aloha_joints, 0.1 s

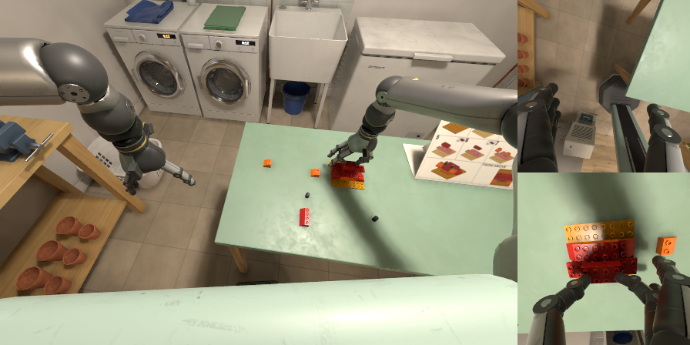R joints 90 44 -115 72 -65 7 39, 592 -383 891, 1 -1 -100, 17 99 -1, 36, tips 0 -29 145, 23 77 145, 0 25 146, -23 77 145. L joints 122 50 -122 129 -73 12 -105, 420 243 1060, 0 0 -100, 0 -100 0, 126, tips 0 76 145, 23 -74 147, 0 -74 147, -23 -74 147. Torso joints 814. Base. Camera 125 -2 1528, 56 -2 -83, -4 -100 0
[2.136, 0.869, -2.127, 2.245, -1.266, 0.209, -1.833, 1.00, 0.000, 0.076, 0.145, 0.023, -0.074, 0.147, 0.000, -0.074, 0.147, -0.023, -0.074, 0.147, 1.564, 0.772, -2.011, 1.256, -1.141, 0.118, 0.685, 0.28, 0.000, -0.029, 0.145, 0.023, 0.077, 0.145, 0.000, 0.025, 0.146, -0.023, 0.077, 0.145, 0.814, 0.000, 0.000, 0.000]

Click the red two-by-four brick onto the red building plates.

[2.135, 0.861, -2.126, 2.234, -1.267, 0.215, -1.837, 1.00, 0.000, 0.076, 0.145, 0.023, -0.074, 0.147, 0.000, -0.074, 0.147, -0.023, -0.074, 0.147, 1.548, 0.750, -2.052, 1.228, -1.093, 0.135, 0.681, 0.17, 0.000, -0.019, 0.143, 0.023, 0.077, 0.145, 0.000, 0.011, 0.142, -0.023, 0.077, 0.145, 0.812, 0.000, 0.000, 0.000]
